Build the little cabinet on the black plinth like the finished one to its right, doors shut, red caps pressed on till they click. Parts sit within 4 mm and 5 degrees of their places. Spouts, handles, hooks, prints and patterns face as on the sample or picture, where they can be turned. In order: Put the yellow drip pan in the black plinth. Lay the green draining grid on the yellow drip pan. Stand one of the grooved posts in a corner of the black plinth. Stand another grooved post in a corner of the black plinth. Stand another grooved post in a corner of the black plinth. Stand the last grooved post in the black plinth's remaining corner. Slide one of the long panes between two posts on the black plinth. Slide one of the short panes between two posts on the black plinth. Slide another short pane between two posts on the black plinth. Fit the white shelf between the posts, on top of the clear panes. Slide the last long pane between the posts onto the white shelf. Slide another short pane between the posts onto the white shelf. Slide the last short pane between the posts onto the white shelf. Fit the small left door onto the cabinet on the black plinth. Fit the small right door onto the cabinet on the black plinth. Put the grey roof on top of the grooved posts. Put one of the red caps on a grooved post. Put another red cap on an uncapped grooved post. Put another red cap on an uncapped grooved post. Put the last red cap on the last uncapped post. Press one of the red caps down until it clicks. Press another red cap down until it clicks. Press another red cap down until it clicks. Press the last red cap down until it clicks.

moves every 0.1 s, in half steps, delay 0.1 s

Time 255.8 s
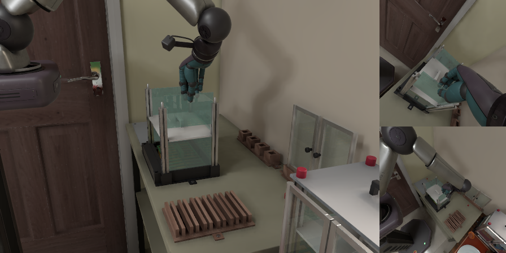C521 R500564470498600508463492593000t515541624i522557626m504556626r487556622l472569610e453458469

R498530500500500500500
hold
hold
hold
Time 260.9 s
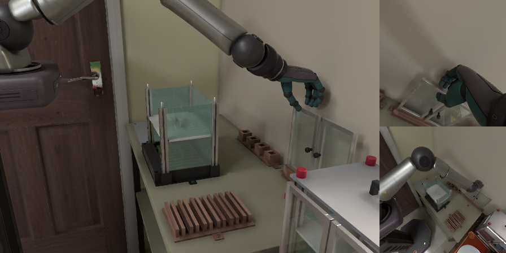C521 R577565460535593511589463527018t515531624i521563625m504563625r487564622l472566610e466477466

Rt501507500i500506500m500506500r500505500l501507500
Rt501510499m500505499r501505500l501509500
Rt502511499i500506500m500506500r501506500l501508500
Rt501507499i500507500m500507500r500506500l502505500
Ri500508501m500507501r500506500
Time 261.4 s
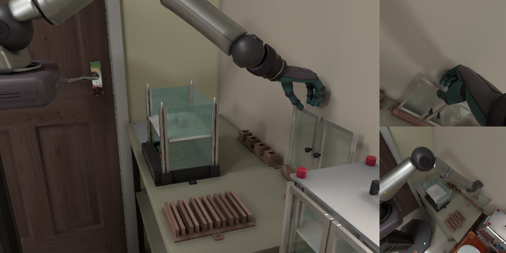C521 R577565460536593511589463527014t516540624i521569625m504569625r488569622l473574610e466477466

Rm500505501r499506500l501503500
Rm500503500
Rr500502500l500502500
Rl500502500
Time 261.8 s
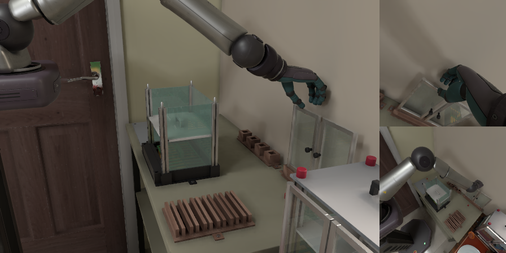C521 R577565460536593511589463527019t516543623i521577626m504576625r487577622l475578610e466477466

hold
Rl499502500
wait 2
R498508500500502500500l500501500
R498518500l500501500
R498532500l500501500
R498540500l500501500
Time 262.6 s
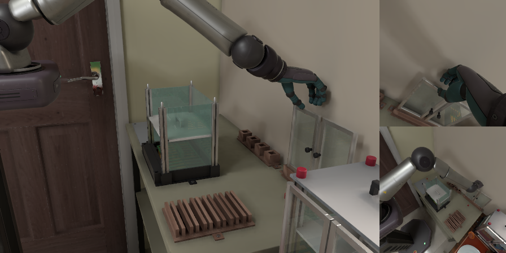C521 R577566460536593511589463527019t516543623i521577626m504577625r488577622l474582610e466478466

R496542498500502500500l500501500
R496536498l500501500
R496522498l500501500
Rl500501500
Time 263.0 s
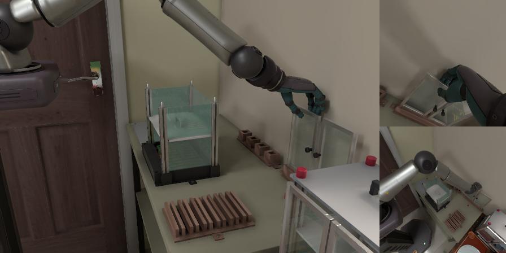C521 R577572460536593510589463526019t516543623i521577626m504577625r488577622l474583610e468481466

Rl500501500
Rl500501500
Rl500502500
hold
Rt503515493i500492500m500494501r500495500l500502500
Rl499503499
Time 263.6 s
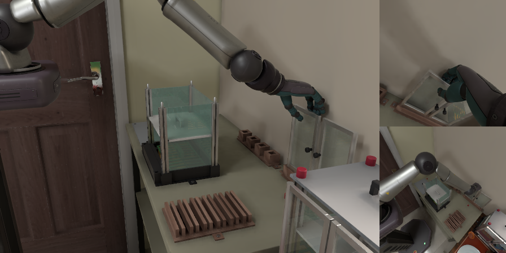C521 R576574460536593510589463526019t516543623i521577626m504577625r488577622l473586610e468482466

Ri500493499m500493500l499503499
Rt501506496i500495499
Rt501509494i500493498
Rt501510494i499491499
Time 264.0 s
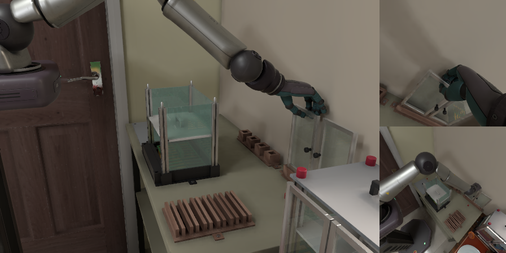C521 R576574460536593510589463526001t519554618i521570626m504570626r488572622l472589609e468482466

Rt501512493m499498499
Rt501514492m499497499
Rt501516491i500490498
Rt501517490m500497499
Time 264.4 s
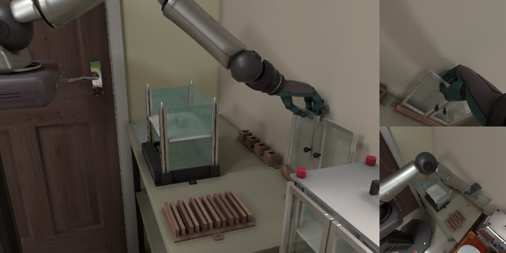C521 R576574460536593510589463526000t519555617i521570626m503569625r488572622l472589609e468482466

hold
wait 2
R498486500
R498470500
R498446500
